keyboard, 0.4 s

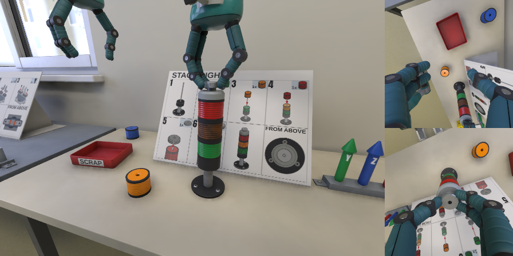R 38 12 312, 0 100 0, -84 0 55, 19, tips 0 -19 145, 12 17 146, -12 18 146. L -232 -48 400, 0 100 0, 58 0 81, 64, tips 0 41 146, 12 -40 146, -12 -40 146. Base. Head 17 19. Camera 256, 0 32 95, 100 0 0

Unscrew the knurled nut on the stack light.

R> w1 q51 x15
